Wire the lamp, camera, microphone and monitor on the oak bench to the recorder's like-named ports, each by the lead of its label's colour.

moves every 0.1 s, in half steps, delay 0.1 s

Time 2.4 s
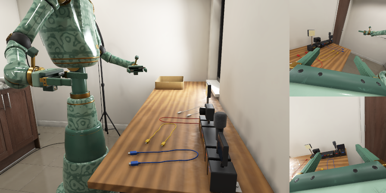C514 R450525411599507489489502401110e365492477 L489542606521507403402501479110e414505650

hold
B502497500
B508491500
B516483500
B524475500
B528470500
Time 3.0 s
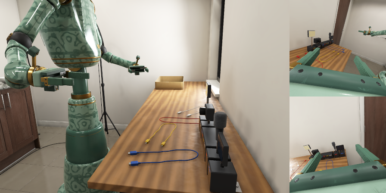C514 R454524407599507489489502401110e368492473 L494542601522507403402501478110e418505646

B530468501
B530469501
B527471500
B522476500
B514485500
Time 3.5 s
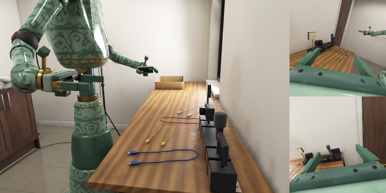C514 R470525390599507489489502401110e383492456 L509543584522507403402501478110e433505630

B507493500
hold
hold
hold
hold
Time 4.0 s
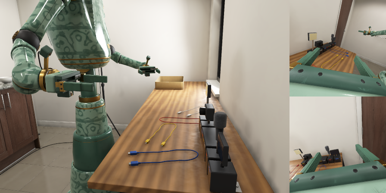C514 R472524388599507489489502401110e387492452 L511542582522507403402501478110e436505626

hold
hold
hold
hold
hold
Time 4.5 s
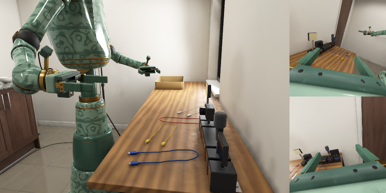C514 R473524387599507489489502401110e387492452 L512542582522507403402501478110e436505626

hold
R500506500 L500506500e500504507
R499516502e498514499 L499516502e501512514
R499526502e497526498 L499528502e500524516
R500538500e499536497 L500538500e500534516
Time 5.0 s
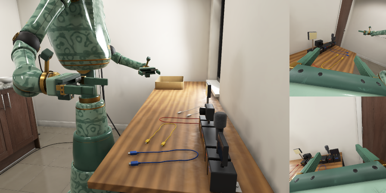C514 R473527387599507489489502401110e387494452 L512545582522507403402501478110e437506628

R501546498e502542497 L500546500e503538514
R500552500e504544498 L500552500e506540509
R500550500e504542498 L500550500e505540508
R500544500e501542498 L500544500e502540508
R500540500e500540500 L500542500e500540507
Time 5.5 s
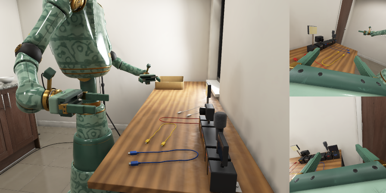C514 R473540387599507489489502401110e388505452 L512558581522507403402501478110e438516631

R500538500e497540501 L500538500e499540506
R499540502e500540500 L500540500e499540506
R499542502e500540500 L500542500e501540505
R500544500e503540499 L500542500e501540505
R500540500e500540500 L500538500e500540507
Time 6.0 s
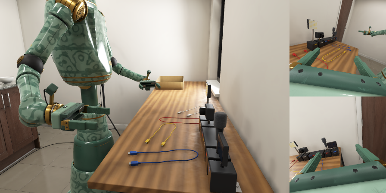C514 R473551387599507489489502401110e388515451 L512569581522507403402501478110e438527632

R500538500e500540500 L500538500e498540508
R498540499e500540500 L499542502e500540507
R500542500e503540499 L499544502e501542505
R500540500e502540501 L500540500e500540507
R500538500e500540500 L500538500e500540507
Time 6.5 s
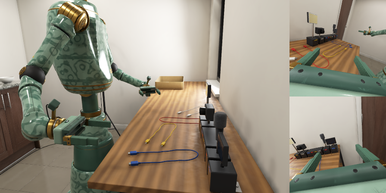C514 R473563387599507489489502401110e388526451 L512581581522507403402501478110e438538634

R500540500e500540500 L500540500e499540509
R500536500e497538501 L500534500e497540512
R500524500e495532501 L500524500e494534513
R500512500e496520502 L500514500e496520511
Re499506502 L499504502
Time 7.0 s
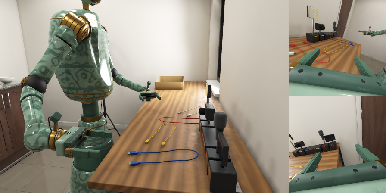C514 R473571387599507489489502401110e388536451 L512589581522507403402501478110e437548637

hold
hold
hold
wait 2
L500498500
Re495506501 Le497508505
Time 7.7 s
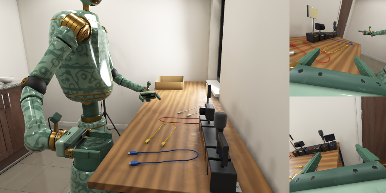C514 R473571387599507489489502401110e388537452 L512589582522507403402501478110e437549638

R499498502e492510502 Le492514509
Re489512503 Le491516511
Re490512501 Le491518511
Re488516500 Le490522513
Re488518500 L501498498e489526514
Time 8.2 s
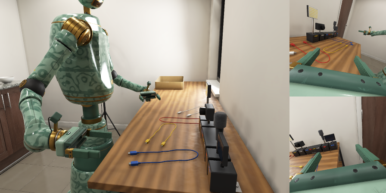C514 R473571387599507489489502401110e386540452 L512589582522507403402501478110e435552640

R500498500e488520500 Le490526517
Re487522502 L498498499e490528517
Re487522502 Le490530517
Re487522499 Le491532518
Re487522499 Le493532519
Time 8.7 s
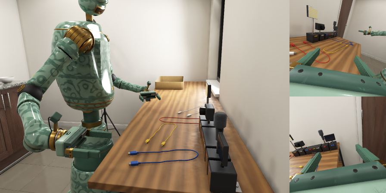C514 R473571387599507489489502401110e382545452 L512589581522507403402501478110e433559644

Re488522500 Le495532520
Re491524499 Le496532519
Re491522499 Le496532519
R502498501e491522499 L498498499e499530518
Re493522500 Le499530518
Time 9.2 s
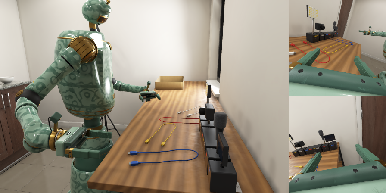C514 R473571387599507489489502401110e379551452 L512589582522508403402501478110e431568650

Re494520499 Le501530517
Re494520499 L500500500e501530517
R500500500e496520500 Le503530518
Re496520500 L498500499e503530518
Re497520501 L498500499500502500500e504530516
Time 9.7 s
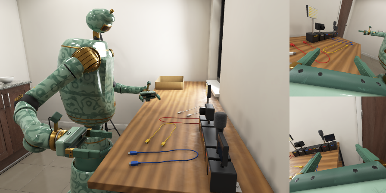C514 R473571387599507489489502401110e377556452 L512589582522507403402501478110e431576655

R500500500e497520501 Le506528518
Re499518502 Le505524515
Re500514500 L500500500e503520511
Re500510500 Le502516508
Re500510500 Le503514507
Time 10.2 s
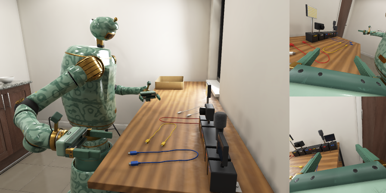C514 R473571387599507489489502401110e376560452 L512589581521508403402501479110e432582659

R500502500
Re500506500 L500502500e502508504
Le502506504
hold
hold
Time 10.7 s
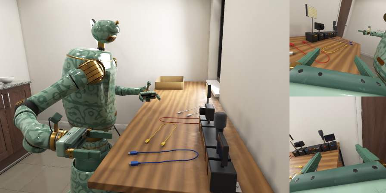C514 R473571387599507489489502401110e376562452 L512589582522508403402501479110e432585661

hold
hold
R505502503503498499500
R513508510505496499500
R524514519510492499500e513516494
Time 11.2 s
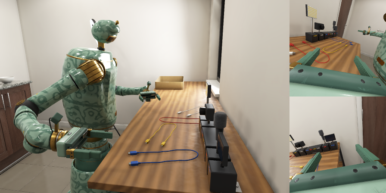C514 R473572388599506490490503401110e376562452 L512589582522507403402501479110e432585661

R536520529515488498500e518520490
R549526539523484497500e524526487
R559530550528478496500e531530484
R568530562532474498500e538532479
R577530574535470500500e546536479
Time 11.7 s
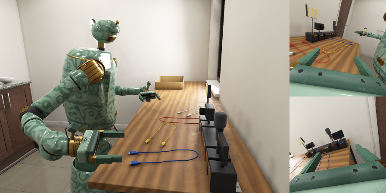C514 R486578398600504506505523403110e382568449 L512589582522507403402501479110e432585661

R583528587537466501500e554540476
R589524600540460503500e563540473
R589518612540454508500e570536470
R587512623539450512500e578532468
R582506631538446518500e585528467
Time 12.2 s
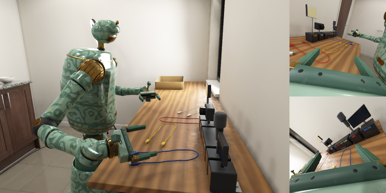C514 R509585424591499542536555425110e397579442 L512589581522507403402501479110e432585661

R573502635532444524500e591520466
R560498637525442532500e595512466
R546498633519440537500e598504466
R534498626513442545500e602494463
R522502614501444552500e602482463
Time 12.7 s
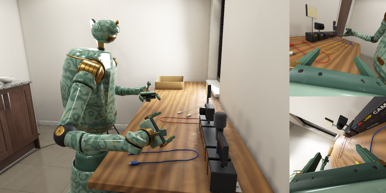C514 R526585460557503582546582466110e422584434 L512589581522507403402501479110e432585661

R509506597490450559500e599470464
R498512573480458565500e592458464
R490518548470468566500e585448467
R484522523460476570500e578438468
R480524502453490574500e570434470
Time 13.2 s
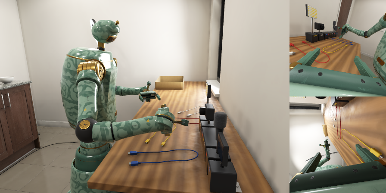C514 R527588481510537593506593463110e447576425 L512589582522507403402501479110e432585661

R479526492450504579500e560438478
R477528491450518582500e553444485
R475528494451528578500e543452491
R473528491447536576500e539456493
R474526482445542572500e534456495
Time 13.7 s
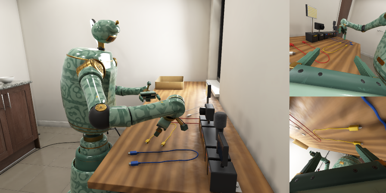C514 R522596480479569569442548434110e463560420 L512589581522507403402501479110e432585661

R474524470442548565500e529456494
R473522463437550558500e522456495
R473518456436554552500e518456494
R473514448435558545500e513458494
R473512444436560541500e507462492
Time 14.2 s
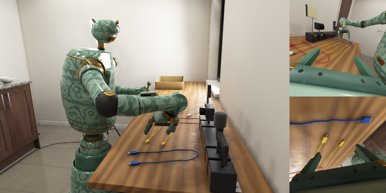C514 R515602470462583540409474468110e470549418 L512589582521507403402501479110e432585661

R473508440436558536500e506464494
R473504440437558530500e506462494
R472500441439558524500e501464494
R474498442441556520500e499468495
R475496445446552519500e498472496
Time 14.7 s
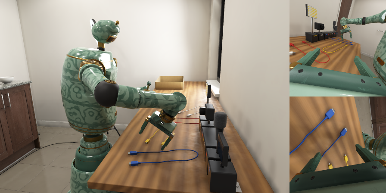C514 R507603454452587514423451542110e470538416 L512589582522507403402501479110e432585661

R474496447449550516500e498472496
R474494450451546512500e491478495
R476494455454542510500e493482496
R477494460461538507500e493482496
R478494466464534506500e493484496
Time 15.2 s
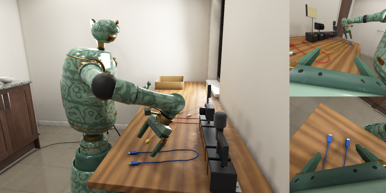C514 R501602441445583498458474587110e469532415 L512589581521507403402501479110e432585661

R482494473469530505500e497488498
R484494476475524503500e498490499
R486496480479520504500e498492499
R490496485485514502500e498494499
R495498490488510500500
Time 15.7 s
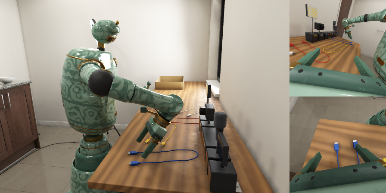C514 R496601434441580492482496598110e467528414 L512589582521507403402501479110e432585661

R496498495
hold
hold
R488526497500502500460
R474552493499504502460
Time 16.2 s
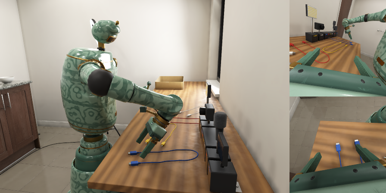C514 R496601433441580491485500599109e466528414 L512589582521507403402501479110e432585661

R467562492499504502460
R472558492500504500468
R480546495
R488532497501502498500
R496520500
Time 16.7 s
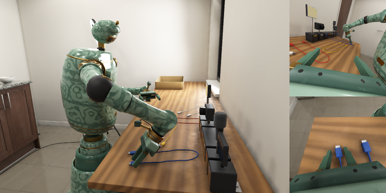C514 R489616431440579493488500599038e465533413 L512589582522508403402501479110e432585661

R497516498
hold
hold
R497510501
R501502503501500498484
hold
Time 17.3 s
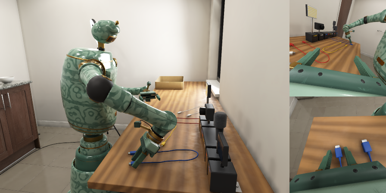C514 R489616431439579493489501599038e465534413 L512590582521507403402501479110e432585661

R498500503
hold
hold
hold
R500500500502500501477
hold
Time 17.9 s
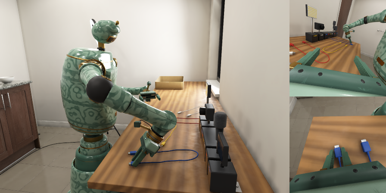C514 R489616431440580493489501599023e465534413 L512589582522507403402501479110e432585661

hold
hold
R500486500500498500500
R500462500501494498500
R505446503500484496500
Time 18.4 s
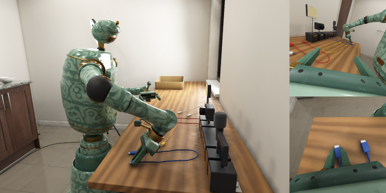C514 R490614431440580493488500599019e465533413 L512589581522507403402501479110e432585661

R515450509501472494500
R524462514502466492500
R526478518503464490500
R528488519504464489500e515488507
R528492519506464487500e513488506
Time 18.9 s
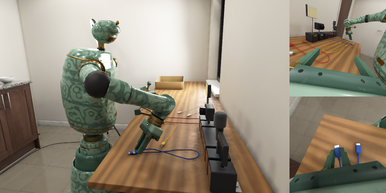C514 R495604435450584479461500592019e464529413 L512589582522507403402501479110e432585661

R528494519507464488500e513492506
R527496521508464491500e513496506
R529496522507464492500e514490504
R527496521507464492500e516496508
R528496519507464492500e510494503
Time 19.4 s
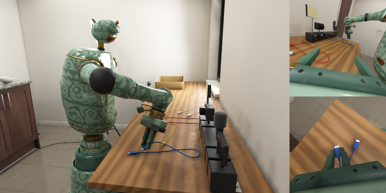C514 R502603440467590470432500574019e468527414 L512590581521508403402501479110e432585661

R525498520507464492500
R525500520508464495500
R529498522508462495500
R527498521507464497500
R524500522505464496500
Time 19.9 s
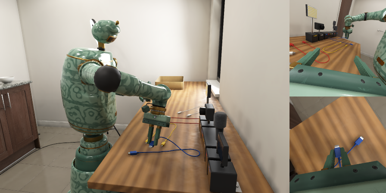C514 R510602446482593467411500546019e471526416 L512589582521507403402501479110e432585661

R525500520504462498500
R525500520504462498500
R526498523503462499500
R526500523503462499500
R527500521503462499500
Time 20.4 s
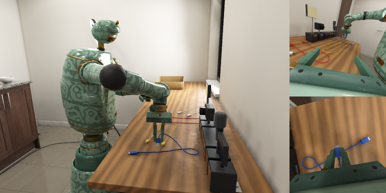C514 R517602452495594466401500512019e476525418 L512589582522507403402501479110e432585661

R525500520500464500500
R524498522498464499500
R524498522498462499500
R527500521498462499500
R527500521497462498500e520490514
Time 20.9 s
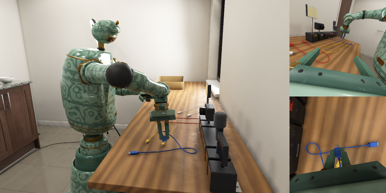C514 R524602458508594466403500477019e481524421 L512589582522507403402501479110e432585661

R526500523497462498500e520490517
R526498523495462497500e516490512
R527498521495464497500
R527498521494464494500
R526498523494462494500
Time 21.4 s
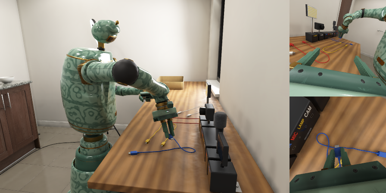C514 R532602463522592466416499445019e486522425 L512589582521507403402501479110e432585661

R524500522494462494500
R526500523495464492500
R526498523495464492500
R526498523494464491500
R526498523495464490500
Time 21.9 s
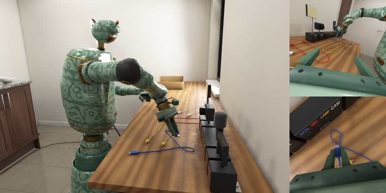C514 R539602470538588471440500420019e489521428 L512589582522507403402501479110e432585661

R526498523495464490500e504498505
R528498524497464489500e502496504
R532502524497464489500
R540508522497464489500
R547516515499472490500
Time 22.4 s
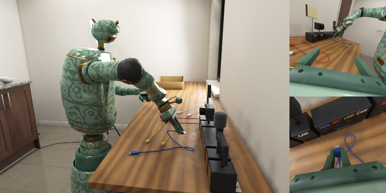C514 R547602476554582483470500405019e490521429 L512589582521507403402501479110e432585661

R552526503500484493500
R545524495499494497500
R532512494
R519502495
R510500499501500498500
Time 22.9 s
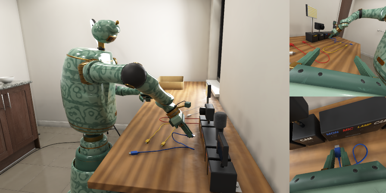C514 R558607476559580488481500402019e492525431 L512589582522507403402501479110e432585661

R505500499
hold
R500498500
R500498500
hold
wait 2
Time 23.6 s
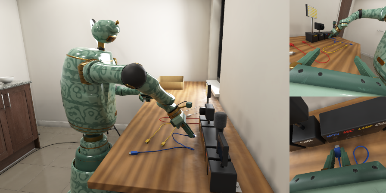C514 R560607476559580489481500402019e493526431 L512589582521507403402501479110e432585661

R517496499500498500500
R532494498e512494512
R529494499
R518496497
R511498497
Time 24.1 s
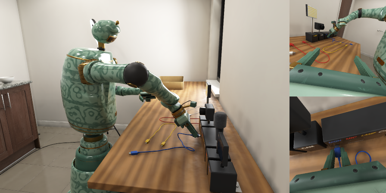C514 R565606476559580489482500402019e494525433 L512590582522507403402501479110e432585661

R508500498
R510500499
R513500498
hold
hold
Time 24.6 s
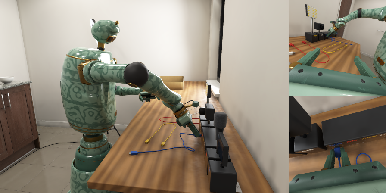C514 R567606476559580489482500402019e495525434 L512589582521507403402501479110e432585661

hold
R516502496
R522504495
R521504496
hold
hold
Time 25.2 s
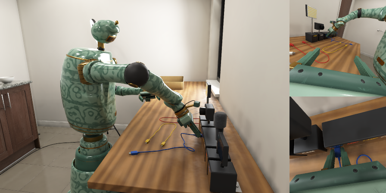C514 R568606475558580489482500402019e496525434 L511589582521507403402501479110e432585661

R505500499
R498500499
R496498500
hold
R496498502
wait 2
